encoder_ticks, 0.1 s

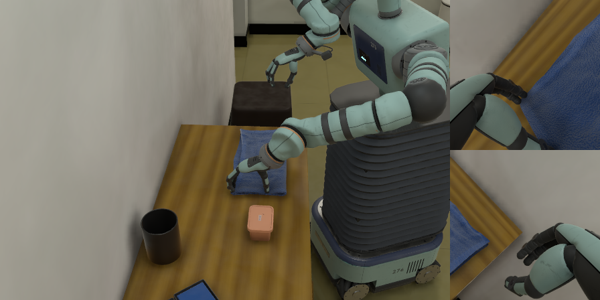R joints 140 35 -96 125 -140 104 -77, 440 28 133, 21 6 -98, 96 -22 19, 27, tips 13 19 104, 18 59 106, 3 59 105. L joints 107 82 -107 93 108 -33 16, 627 318 19, 2 -1 -100, -91 40 -3, 74, tips 13 4 105, 18 -82 105, 4 -82 105. Torso joints 143. Camera 893 1205 838, -18 -78 -60, -96 26 -4
3644,2443,952,3467,459,3232,1172,27,13,19,104,18,59,106,3,59,105,3263,2976,833,3107,3278,1676,2235,74,13,4,105,18,-82,105,4,-82,105,143

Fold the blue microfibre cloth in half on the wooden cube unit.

3644,2444,952,3468,459,3233,1173,28,13,19,104,17,59,106,3,59,105,3273,2983,839,3109,3291,1658,2234,74,13,5,104,18,-82,105,4,-82,105,143
